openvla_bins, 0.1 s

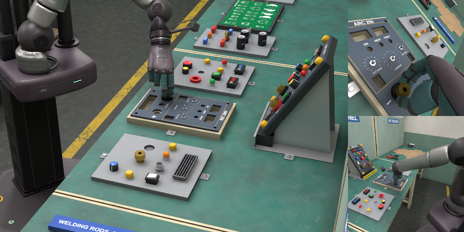R -21 -74 1726, 0 87 49, 6 49 -87, 19, tips 14 28 124, 24 63 125, 5 62 125, -10 43 56, -22 42 51. Base. Camera 870, 0 -86 -51

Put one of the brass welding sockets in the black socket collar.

128 128 128 128 161 148 11 128 128 128 128 128 128 128 128 128 128 128 128 128 128 128 128 128 128
